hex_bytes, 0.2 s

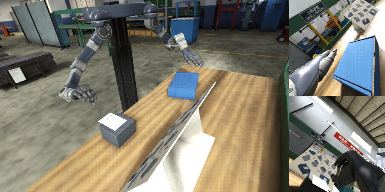R -273 369 584, 74 38 -55, 30 -93 -23, 26, tips 15 27 124, 21 67 125, 4 68 126, -13 68 121, -28 70 110. L 285 406 985, 10 97 -24, -37 26 89, 29, tips 55 -104 74, 26 -143 96, 4 -153 102, -18 -145 97, -39 -120 89. Base. Camera 521, -4 53 85, 100 8 0

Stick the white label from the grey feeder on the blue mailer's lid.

8076F4891800800800BA5800800800800800800800800800800800800800800800800800800800800800B18800800800800800800800800800800800800800800800800800800
